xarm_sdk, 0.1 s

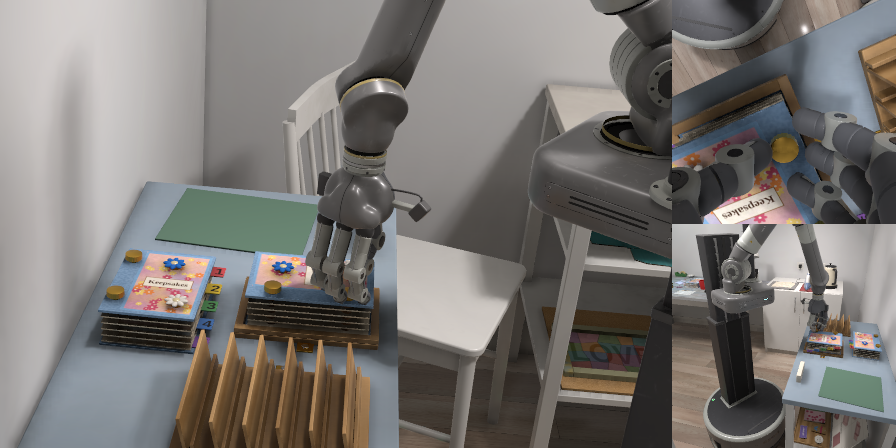R 331 316 96, 0 4 -100, -14 99 4, 26, tips 0 -22 174, 30 15 175, 0 28 178, -30 14 175. Base. Camera -428 1441 866, 51 -73 -45, -79 -60 7
arm.set_servo_cartesian([331.2, 316.0, 95.6, 177.6, 0.1, -172.0])
arm.set_gripper_position(148)
arm.move_thumb(0.0, -21.8, 173.9)
arm.move_index(30.3, 15.0, 175.2)
arm.move_middle(0.0, 28.0, 178.1)
arm.move_ring(-30.3, 14.3, 175.3)
base.move(0.0, 0.0, 0.0)

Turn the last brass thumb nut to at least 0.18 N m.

arm.set_servo_cartesian([330.9, 315.9, 100.1, 177.6, 0.1, -197.2])
arm.set_gripper_position(176)
arm.move_thumb(0.0, -27.7, 174.9)
arm.move_index(30.3, 24.8, 177.3)
arm.move_middle(0.0, 26.2, 178.2)
arm.move_ring(-30.3, 24.6, 177.3)
base.move(0.2, 0.0, 0.0)
